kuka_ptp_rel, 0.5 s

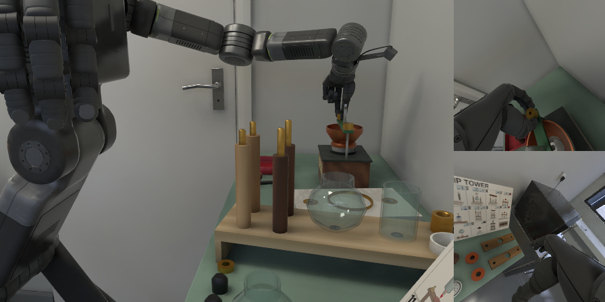R joints 116 102 -96 132 -120 105 -100, 288 -501 348, 0 0 -100, 50 -87 -1, 96, tips 15 -12 123, 21 106 124, 4 106 125, -13 107 122, -28 104 102. L joints 70 25 -66 55 30 -109 110, 589 339 185, -2 4 -100, 3 -100 -4, 17, tips 15 -32 124, 23 -64 125, 6 -63 125, -10 -40 63, -21 -39 57. Torso joints 373. Base. Camera 440 -759 377, -15 95 -26, 99 15 -3

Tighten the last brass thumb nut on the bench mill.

R: PTP_REL {A1 -0.03, A2 0.09, A3 -0.04, A4 -0.12, A5 -0.05, A6 -0.15, A7 -0.14}
L: PTP_REL {A1 -4.32, A2 20.64, A3 -2.49, A4 25.27, A5 7.32, A6 33.39, A7 -40.00}
L: GRIP(0.4)
L: SET_thumb({thumb_x 1.9, thumb_y -11.4, thumb_z -6.1})
L: SET_index({index_x 0.1, index_y 5.0, index_z -2.3})
L: SET_middle({middle_x -0.9, middle_y 5.3, middle_z -3.1})
L: SET_ring({ring_x 0.1, ring_y -0.9, ring_z -3.9})
L: SET_little({little_x -0.8, little_y -0.5, little_z -2.6})
